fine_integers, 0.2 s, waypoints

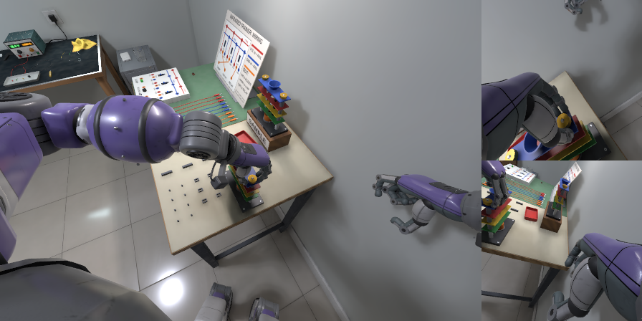R 327 -247 203, -7 16 -98, 91 42 0, 30, tips 16 16 107, 16 78 108, 6 44 74, -10 40 66. L 344 57 167, 0 0 -100, -62 78 0, 28, tips 15 -25 124, 23 -69 125, 7 -68 125, -10 -40 66. Base. Camera 93 20 605, 56 16 -82, 27 -96 0
32703,-24704,20265,-16060,-25251,-1468,2981,1583,1599,10734,1586,7799,10773,605,4363,7423,-1012,4049,6611,34364,5693,16693,10361,-29625,-38,2838,1498,-2500,12426,2334,-6862,12498,663,-6813,12494,-1004,-3993,6583,0,0,0

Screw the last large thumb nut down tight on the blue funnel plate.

32720,-24750,20227,-16061,-25248,-1456,3018,1523,1578,10687,1570,7809,10775,606,4371,7423,-1012,4049,6621,34561,5670,16724,17425,-26205,-24,2861,1505,-2487,12431,2332,-6855,12498,662,-6798,12489,-1006,-3993,6592,-3,3,0
